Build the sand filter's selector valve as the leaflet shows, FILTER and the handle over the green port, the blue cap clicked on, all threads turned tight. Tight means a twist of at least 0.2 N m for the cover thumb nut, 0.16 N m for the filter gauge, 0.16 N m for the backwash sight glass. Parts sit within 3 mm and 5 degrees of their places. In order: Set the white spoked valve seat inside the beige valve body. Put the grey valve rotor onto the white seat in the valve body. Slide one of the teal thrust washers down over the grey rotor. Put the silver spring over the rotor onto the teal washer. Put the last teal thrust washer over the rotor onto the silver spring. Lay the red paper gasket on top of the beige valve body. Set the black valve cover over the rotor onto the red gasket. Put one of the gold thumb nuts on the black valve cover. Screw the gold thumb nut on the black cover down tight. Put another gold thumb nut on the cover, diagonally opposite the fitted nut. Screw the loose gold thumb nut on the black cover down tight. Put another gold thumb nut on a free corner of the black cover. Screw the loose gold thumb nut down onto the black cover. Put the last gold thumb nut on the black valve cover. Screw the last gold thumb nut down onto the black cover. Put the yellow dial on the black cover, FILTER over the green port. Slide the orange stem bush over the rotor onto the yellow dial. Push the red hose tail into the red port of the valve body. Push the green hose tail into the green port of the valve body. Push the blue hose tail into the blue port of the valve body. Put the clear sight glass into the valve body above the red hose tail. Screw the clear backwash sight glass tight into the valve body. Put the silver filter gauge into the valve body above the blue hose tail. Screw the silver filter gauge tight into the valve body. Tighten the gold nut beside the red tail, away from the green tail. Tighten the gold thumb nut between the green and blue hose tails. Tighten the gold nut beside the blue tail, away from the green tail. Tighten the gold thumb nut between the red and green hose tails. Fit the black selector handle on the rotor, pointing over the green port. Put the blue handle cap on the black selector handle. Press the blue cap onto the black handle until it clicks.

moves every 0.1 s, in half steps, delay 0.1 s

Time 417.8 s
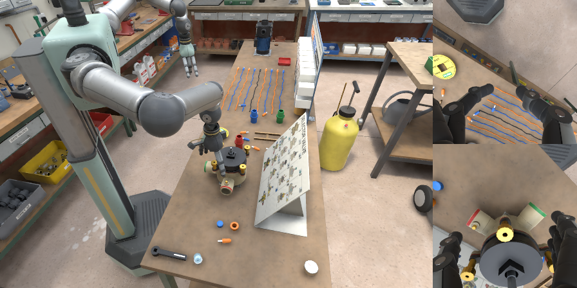C541 R488672428499600499453500588126t500425645i523574646m500574647r477574646e465572365 L454639577500600500472500596032t500526645i523397629m500476647r477400631e394548614

R501438568498492499500e541448556
R500434581500492500500i500499500e542432571
R499438591500492500500e542434585
R501448599500492500500e541440597
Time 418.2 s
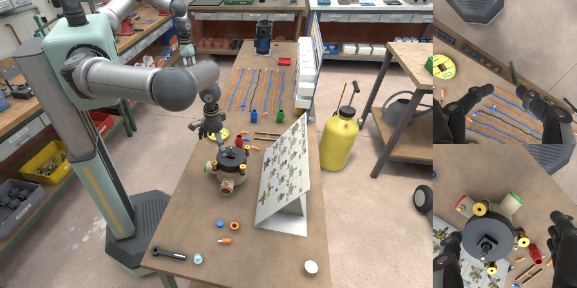C541 R489659444499600500449500586126t500425645i523573647m500573647r477573647e472562375 L454639577500600500472500596032t500526645i523397629m500476647r477400631e394548614

R502466604500490500500e538452607
R503478606500490500500e534470608
R501490608500492500500e529488605
R500498610500492500500e524500607
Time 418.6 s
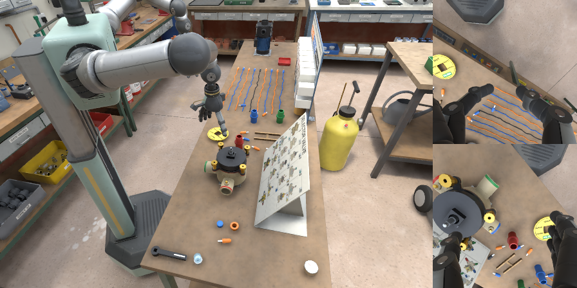C541 R489653467499600499443501582126t500425645i523573647m500573647r477573646e480551397 L454639577500600500472500596032t500526645i523397629m500476647r477400631e394548614

R502508610500492500500e519508610
R503520606502492501500e512516604
R504538598502492501500
R502556587501492498500
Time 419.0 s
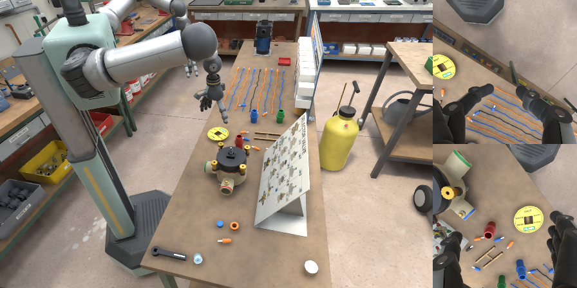C541 R490656491499600499438500579126t500425645i523573647m500573647r477573646e484552421 L454640577500600500472500596032t500526645i523397629m500476647r477400631e394548614

R503570577501492498500
R501580566502492499500
R501586558502492499500
R501584552502492499500
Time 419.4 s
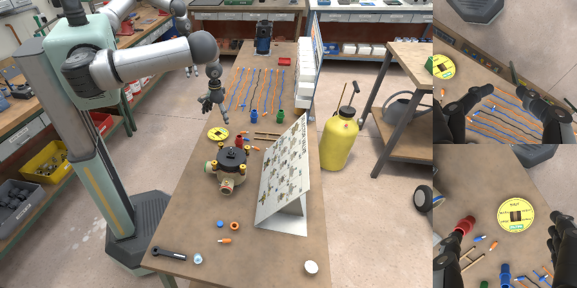C541 R490672508499600499434500575126t500425645i523573647m500573647r477573646e483563441 L454639577500600500472500596032t500526645i523397629m500476647r477400631e394548614

R502570542502492499500
R501558529
R500546515
R499538504500498500500
